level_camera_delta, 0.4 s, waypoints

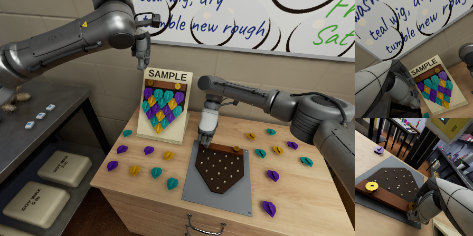R 129 588 463, 0 100 0, -37 0 -93, 11, tips 15 32 135, 17 72 136, 6 47 80, -11 43 71. L -105 271 527, 0 100 0, -9 0 -100, 5, tips 17 -35 122, 19 -66 124, 7 -47 80, -11 -44 71. Base. Camera 633, 0 69 72, 100 0 0

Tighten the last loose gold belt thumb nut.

R499501500500561500489t501509497i501491497m500500495r500500496 L500500500500500500499t500500500i500500500m500500500r500500500 B500500500
